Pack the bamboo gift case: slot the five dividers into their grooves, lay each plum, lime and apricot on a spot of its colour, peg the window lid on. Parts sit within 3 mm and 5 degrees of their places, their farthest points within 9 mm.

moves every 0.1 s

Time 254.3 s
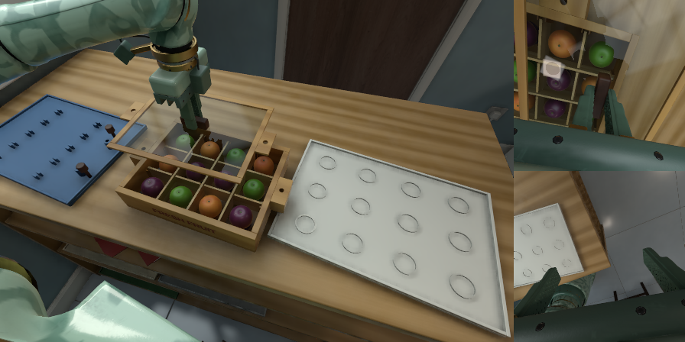C553 R633537282500600500590500456110e625510215 L471587342500600500532500595015e403541320 E526552

L517502450499503500500
L517504453
L513507464
L507508479499501500500
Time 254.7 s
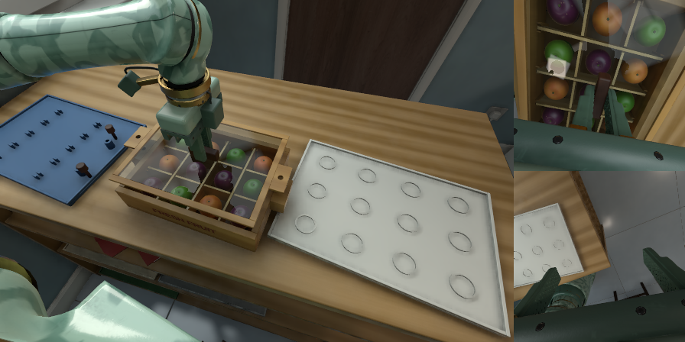C553 R633537282500600500590500456110e625510216 L477590325500600500535500594015e405541321 E526552

L503505490
L501501496
hold
hold
L500502500
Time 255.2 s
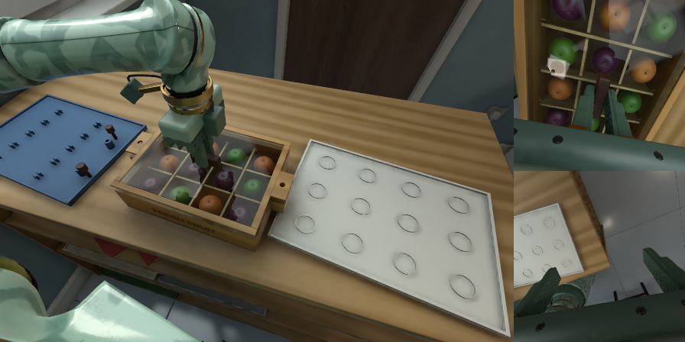C553 R633537282500600500590500456110e625510215 L478591323500600499535501594015e406542321 E526552

L500505500
L500505499500500499500
L500503499
L500503499
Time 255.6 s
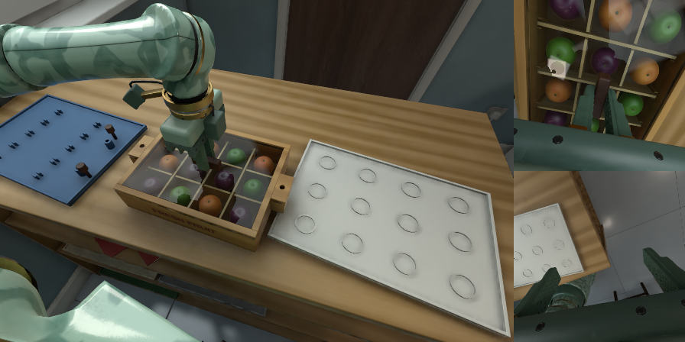C553 R633537282500600500590500456110e625510215 L478593323501600499535501594015e405544321 E526552

L500503500
hold
hold
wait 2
L500500499500500500512
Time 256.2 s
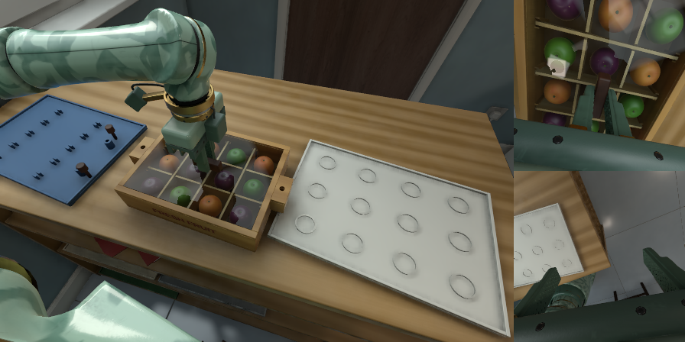C553 R633537282500600500590500456110e625510215 L478594323500600499535501594015e405544321 E526552

hold
hold
hold
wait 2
L499492500
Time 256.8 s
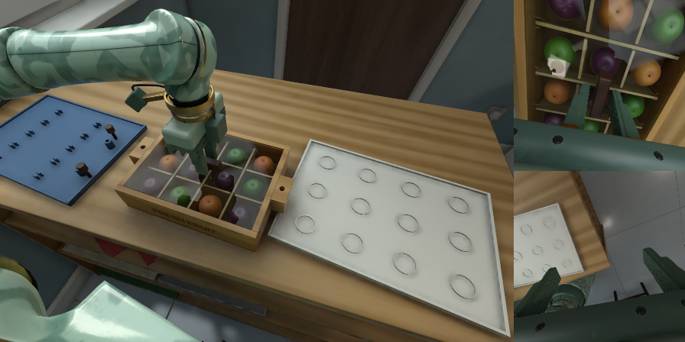C553 R633537282500600500590500456110e625510215 L478594323500600499535501594027e405544321 E526552

L499482500
L497469500
L491462500500500500504
L475472500
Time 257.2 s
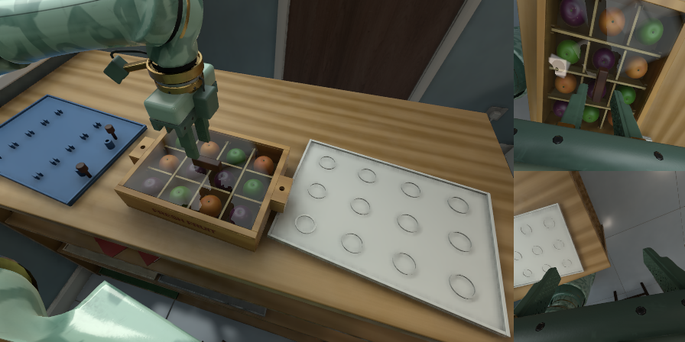C553 R633537282500600500590500456110e625510216 L475581324501600499535500594031e404538321 E526552

L458488502
L449500502
L448504502
L449505502
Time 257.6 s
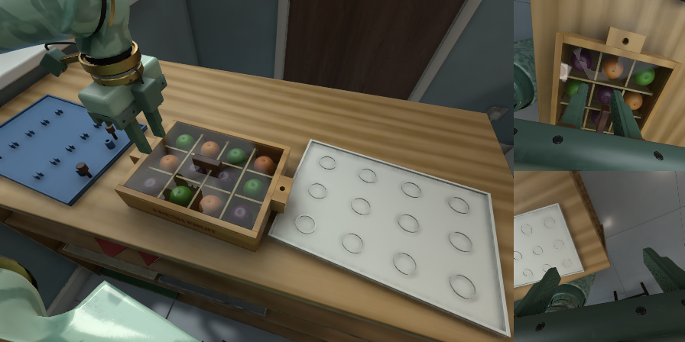C553 R633537282500600500590501456110e625510215 L453580325501600499535501594031e387537306 E526552

L449506503
L449506503
L448505503
L449506502
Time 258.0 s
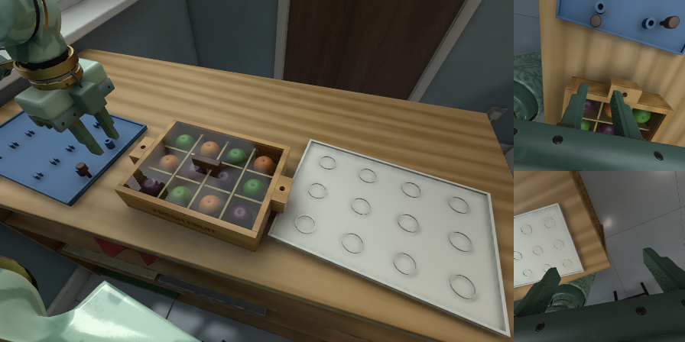C553 R633537282500600500590501456110e625510215 L431583327501600499535501594031e374535286 E526552

L450508502e484499459
L456516502e490502468
L465524502e494503477
L479524501
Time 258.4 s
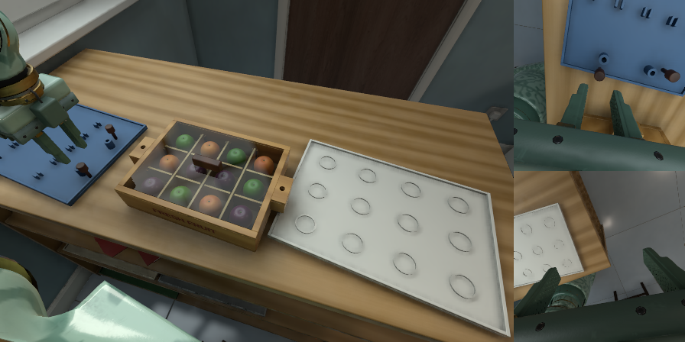C553 R633537282500600500590500456110e625510215 L414591328501600499535501594031e369535272 E526552

L491518500
L498510500
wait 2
L500499499
L500500499
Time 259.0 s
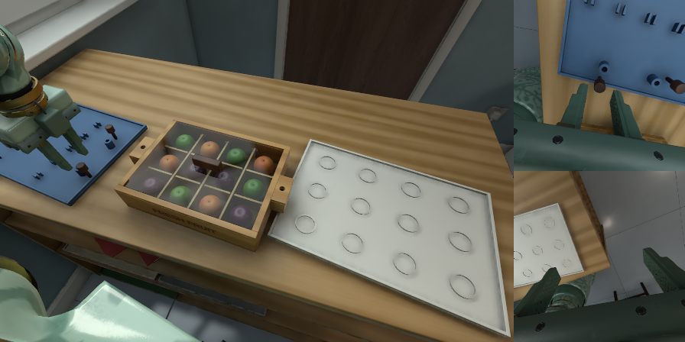C553 R633537282500600500590500456110e625510215 L413595328500600499535501594031e368535271 E526552

L500506500
L500511500
L500514499
L500513499
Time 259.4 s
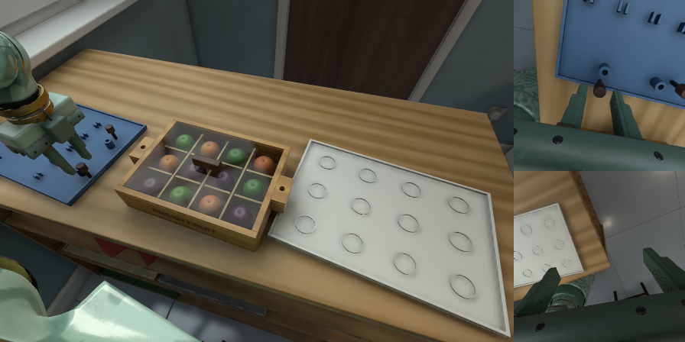C553 R633537282500600500590500456110e625510215 L413599328500600499535501594031e369536271 E526552

L500508500
hold
hold
hold
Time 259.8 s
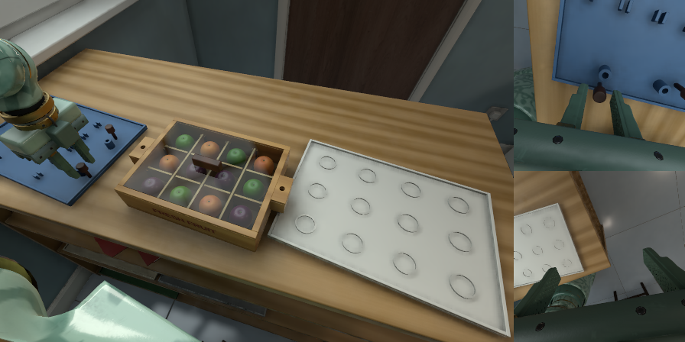C553 R633537282500600500590500456110e625510216 L413601328500600499535501594031e369536271 E526552

L500499499500500500469
hold
hold
hold
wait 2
